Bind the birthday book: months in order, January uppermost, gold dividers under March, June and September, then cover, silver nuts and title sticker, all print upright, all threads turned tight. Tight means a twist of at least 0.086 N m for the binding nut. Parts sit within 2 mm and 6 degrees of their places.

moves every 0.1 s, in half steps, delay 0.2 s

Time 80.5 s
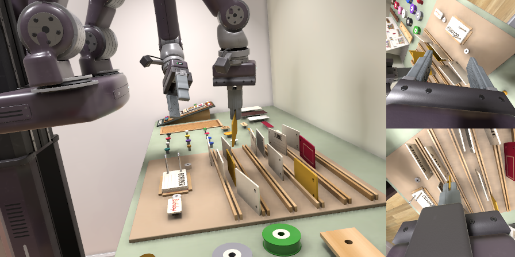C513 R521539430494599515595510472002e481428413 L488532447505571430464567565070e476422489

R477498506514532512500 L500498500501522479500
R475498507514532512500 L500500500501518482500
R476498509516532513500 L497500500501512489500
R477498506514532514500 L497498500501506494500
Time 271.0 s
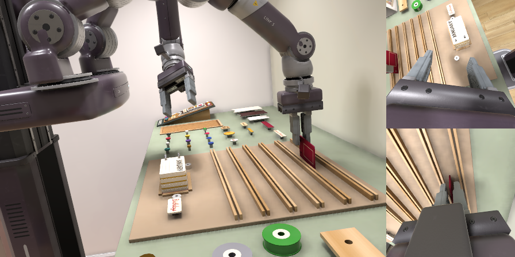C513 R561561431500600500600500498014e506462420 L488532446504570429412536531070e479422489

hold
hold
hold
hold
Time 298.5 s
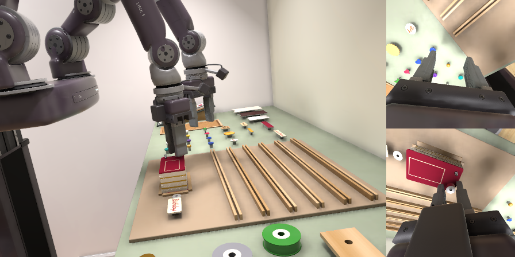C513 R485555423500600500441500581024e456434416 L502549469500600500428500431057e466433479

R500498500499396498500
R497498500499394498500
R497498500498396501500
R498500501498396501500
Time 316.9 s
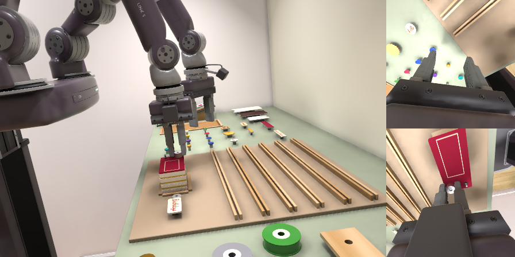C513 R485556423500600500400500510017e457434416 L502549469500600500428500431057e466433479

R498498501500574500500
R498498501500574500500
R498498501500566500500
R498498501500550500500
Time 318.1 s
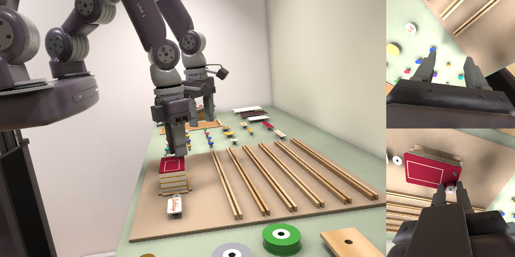C513 R485556423500600500453500588024e457434416 L502549469500600500428500431057e466433479

R497478500500482500500
R497488500500466500505
R498496501500438500500
R498498501500412500500
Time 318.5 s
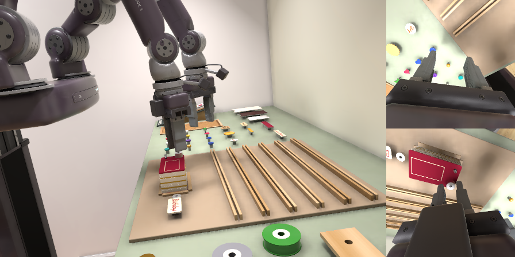C513 R485552423500600500447500585024e455432416 L502549469500600500428500431057e466433479

R498498501500398500500
R498498501499394498500
R497498500499394498500
R497498500498394501500
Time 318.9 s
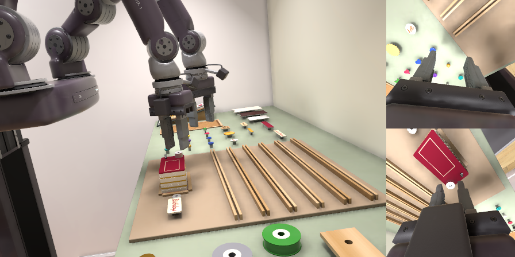C513 R485552423500600500408500539029e455431415 L502549469500600500428500431057e466433479

R498498501498392501500
R498500501500392500500e496504498 Le500500500
R497500500500394500500
R497498500497394500500
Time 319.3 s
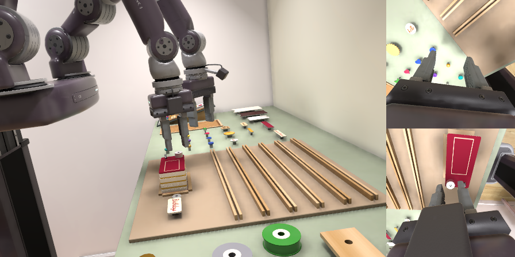C513 R485551423500600500409500459029e455431416 L502549469500600500428500431057e466433479

R498498501497392500500
R498498501500392500500
R498498501500394500500
R498498501498394501500
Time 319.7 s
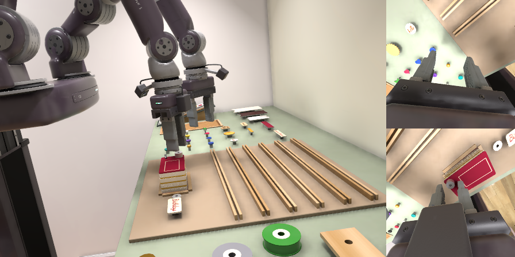C513 R485552423500600499468500405029e454431416 L502549469500600500428500431057e466433479

R498498501497394500500
R497498500499396498500
R499498498500412500500
R498498494498430501500
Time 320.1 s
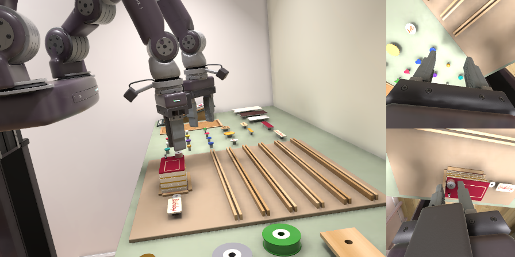C513 R485552423501600500555499417029e455431416 L502549469500600500428500431057e466433479

R497500474498448501500
R496500450500460500500
R494498425499462498500
R493498408499462498500
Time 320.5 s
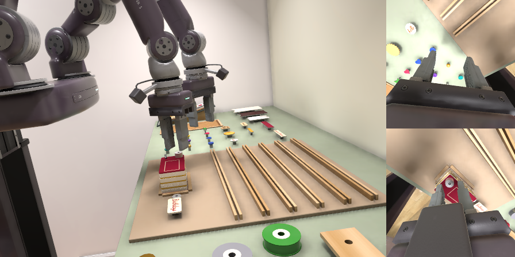C513 R485552419500600500588500453029e455431412 L502549469500600500428500431057e466433479

R494498405500466500500
R494500413497470500500
R496512434497476500500e499514463 L498500501e500500500
R496526460497486500500
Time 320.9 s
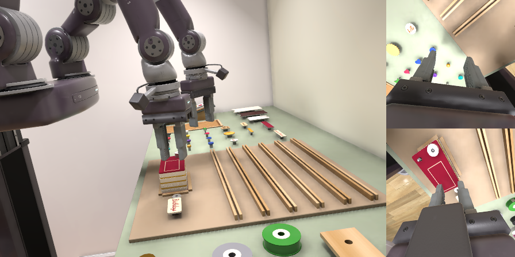C513 R484552402500600501597500476029e455430403 L502549469500600500428500431057e466433479

R497538480497494500500
R498544494
R500536500
R498520501
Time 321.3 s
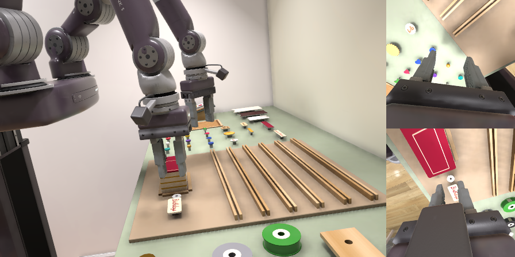C513 R484559391500600500599500489029e459437396 L502549469500600500428500431057e466433479

R497508502
hold
hold
hold
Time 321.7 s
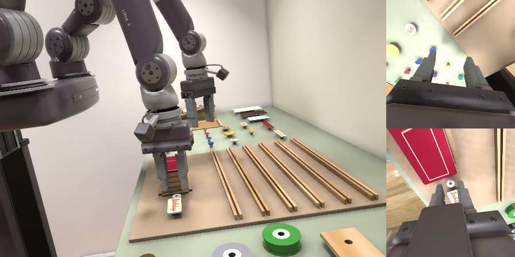C513 R484563392500600500599500488029e460440396 L502549469500600500428500431057e466433479

R500502500500490500500
R500508500500480500500
R497514500500478500500
R496516501500482500500
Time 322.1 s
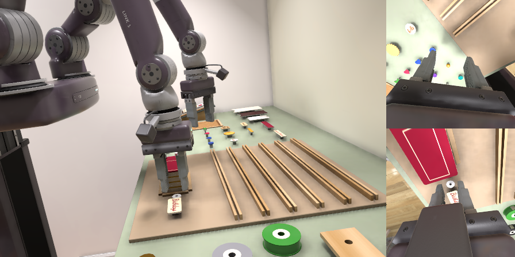C513 R484564392500600500600500494029e460440396 L502549469500600500428500431057e466433479

R498516501500490500500
R498514501500496500500
R498508501
hold
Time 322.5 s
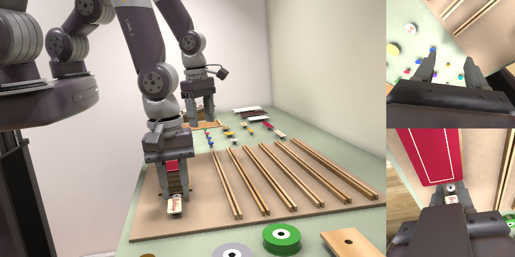C513 R484568391500600500600500505029e463444395 L502549469500600500428500431057e466433479

hold
R498498501500500500471
hold
hold
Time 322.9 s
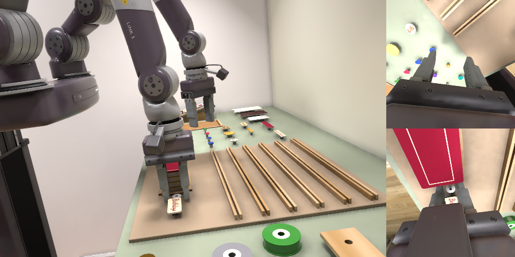C513 R484568391500600500600500505029e463444395 L502549469500600500428500431057e466433479

hold
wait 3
R498480501
R497460502
R496440501
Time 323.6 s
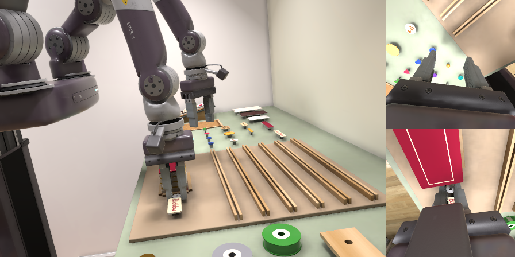C513 R484569391500600500600500505017e463444395 L502549469500600500428500431057e466433479

R496428501
R498436501500494500500
R498454501500482500500
R498476501498458501500
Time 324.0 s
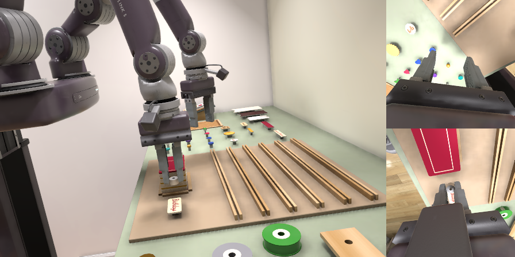C513 R484557391500600500600500505017e457434396 L502549469499600500428500431057e466433479

R498492501498432501500
R498498501500410500500
R498498501500400500500
R500498503500406500500
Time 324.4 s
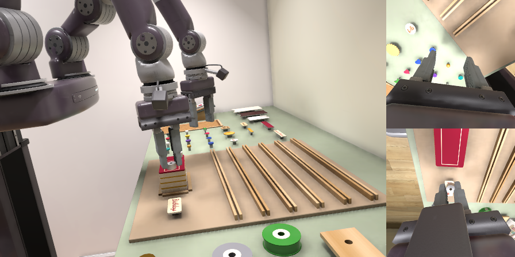C513 R484551392500600500590500544017e454430397 L502549469500600500428500431057e466433479

R496498508500420500500
R491498527499440498500
R484498551499454498500
R474498577500462500500
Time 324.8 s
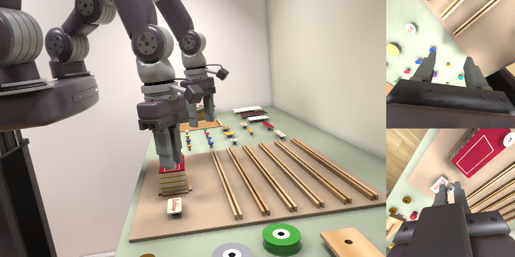C513 R484551392500600500548500588017e454430397 L502549469500600500428500431057e466433479

R471498595502464499500
R470500598503466500500
R473500588501468502500
R480498565501476502500
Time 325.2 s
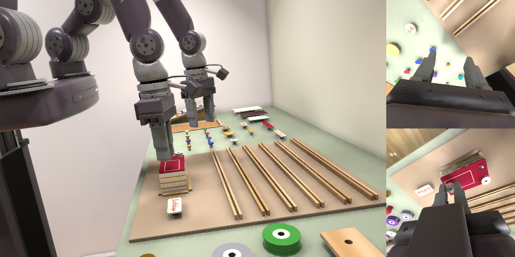C513 R478551410501600499514501599017e451428410 L502549469500600500428500431057e466433479

R487498541503486500500e488502520 Le500500500
R492498519
R495498507
hold
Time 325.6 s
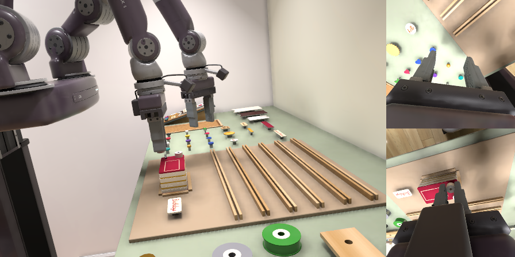C513 R475551422500600499499501600017e449428415 L502549469500600500428500431057e466433479

R500498500500500500500
R500498500
hold
R503502500
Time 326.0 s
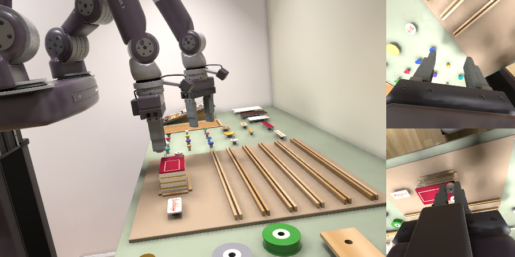C513 R475551422500600500499500600017e449428415 L502549469500600500428500431057e466433479

R508504501
R513504500
R512504498500498500500
R504506499
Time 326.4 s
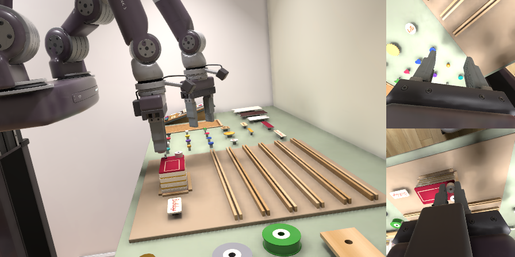C513 R476551422500600500499500600017e451429416 L502549469500600500428500431057e466433479

R500508500
R498510501
R498512501
R498508501
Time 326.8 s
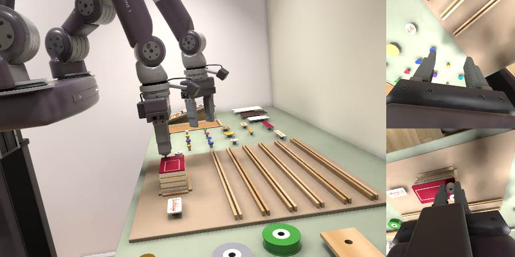C513 R477553422500600500498500600017e452431416 L502549469500600500428500431057e466433479

hold
hold
R500500500500516500500
R500500500500538500500
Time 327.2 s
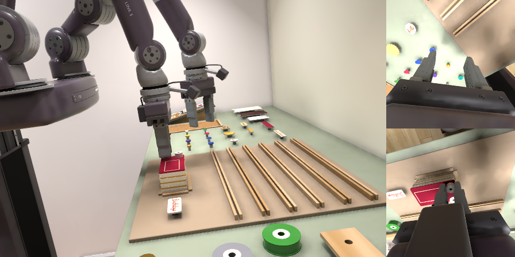C513 R477555422500600500498500600017e453432416 L502549469500600500428500431057e466433479

R498500501500566500500
R498500501502590499500
R498500501502600499500
R498500501500602500500
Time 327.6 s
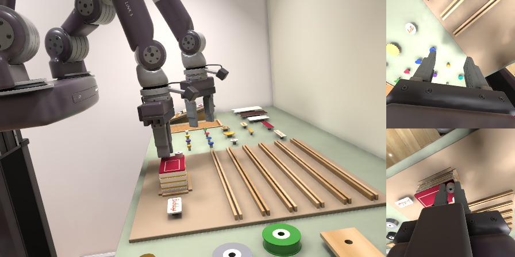C513 R477555422500600500526500596017e453432416 L502549469500600500428500431057e466433479

R498500501500602500500
R498500501502602499500
R498500501502602499500
R498500501502604499500
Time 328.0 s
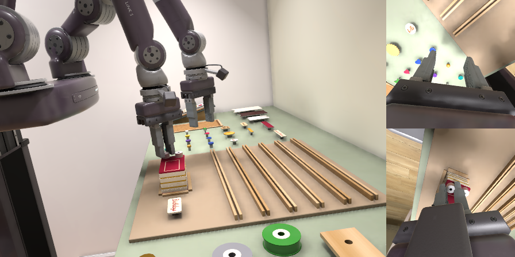C513 R477555422500600500586500551017e453432416 L502549469500600500428500431057e466433479

R498500501500602500500
R498500501500602500500
R498500501502602499500e495504497
R498500501502602499500
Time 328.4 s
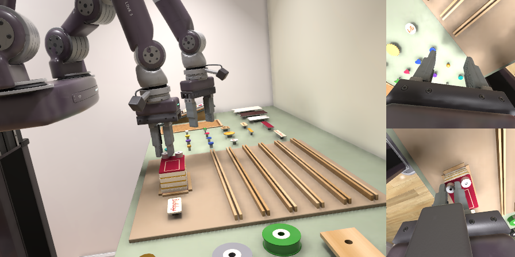C513 R477555422500600499594500466017e454432416 L502549469500600500428500431057e466433479

R498500501502602499500
R498500501500602500500
R500500500500604500500
R500500500502602499500
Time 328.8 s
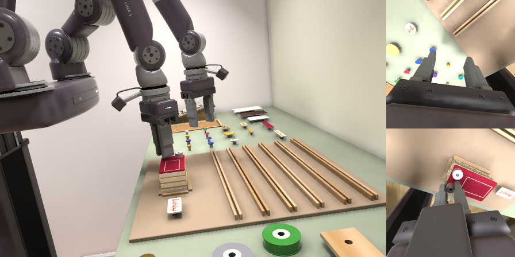C513 R477555422500600500551500414017e453432416 L502549469500600500428500431057e465433479

R498500501502602499500
R498500501502602499500
R500500500502604499500
R500500500502604499500
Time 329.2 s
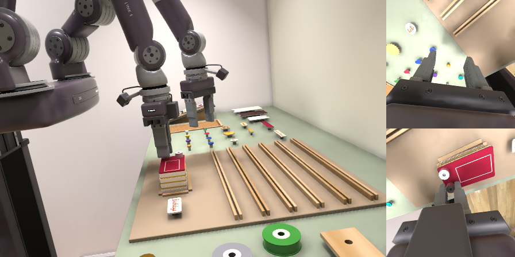C513 R477555422500600499466499406017e453432416 L502549469500600500428500431057e465433479

R500500500502602499500
R500500500502602499500
R500500500502602499500
R500500500502602499500
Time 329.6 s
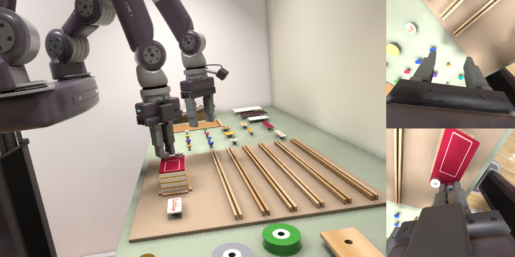C513 R477555422500600500414499449017e453432416 L502549469500600500428500431057e465433479

R500500500500602497500e494504499 Le502500499
R500500500499602498500
R500500500500602500500
R500500500502598499500
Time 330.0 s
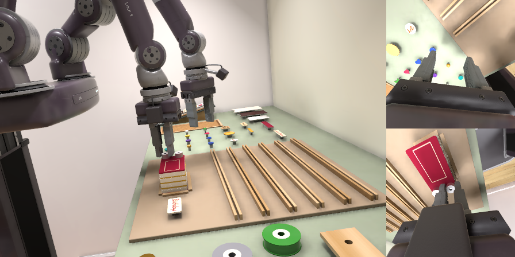C513 R477555422500600500403500525017e453432416 L502549469500600500428500431057e466433479

R500500500502576499500
R500500500500548500510
R498500501500524500507
hold
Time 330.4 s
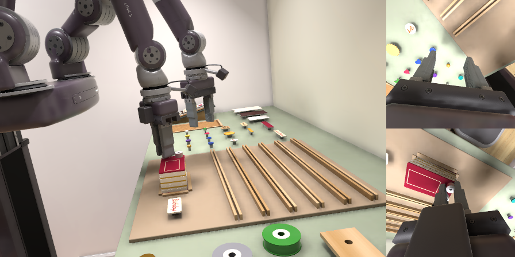C513 R477555422500600500445500584017e453432416 L502549469500600500428500431057e466433479

R497498500
hold
R497490500
R497482500499496498500
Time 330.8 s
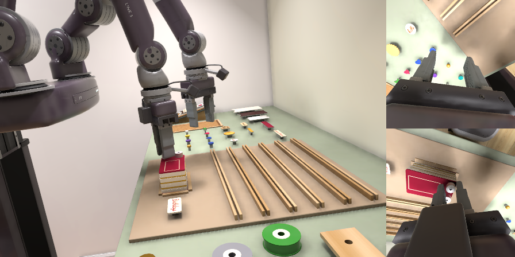C513 R478555422500600500451500587024e453433416 L502549469500600500428500431057e466433479

R497486500499484498500
R498494501500466500500
R498498501498434501500
R498500501500406500500
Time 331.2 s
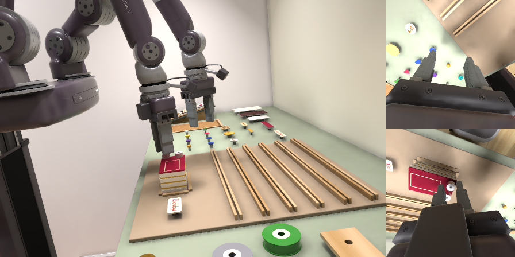C513 R477553422500600500446500584024e451431415 L502549469500600500428500431057e466433479

R498500501500394500500
R497498500500392500500
R497498500500394500500
R498500501500394500500
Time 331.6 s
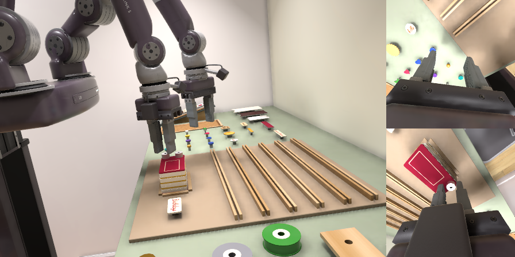C513 R477553422500600500406500535024e452431416 L502549469500600500428500431057e466433479

R498500501498392501500
R498498501499392498500
R498498501499394498500e493502498 Le502500499
R497498500500392500500
